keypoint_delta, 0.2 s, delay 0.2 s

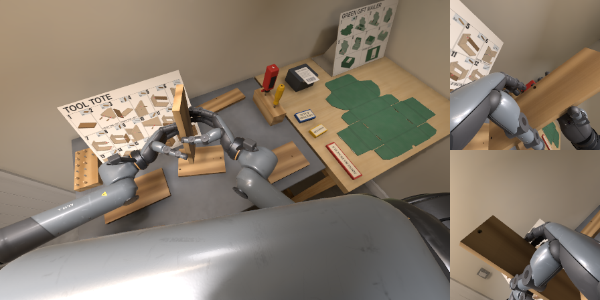R -102 390 277, -100 -3 -2, -2 2 100, 74, tips 17 4 124, 28 94 125, 6 95 124, -17 96 121. L -124 460 277, 100 2 1, 1 -1 -100, 96, tips 17 11 122, 29 -105 124, 6 -105 125, -18 -105 121. Base. Head -9 62. Camera 699, 0 89 46, 100 0 0

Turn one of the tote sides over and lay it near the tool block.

R509504520503530507499526477t504537495i498480500m500487499r500495500 L467499499t500500500i500500500m500500500r500500500 B500500500
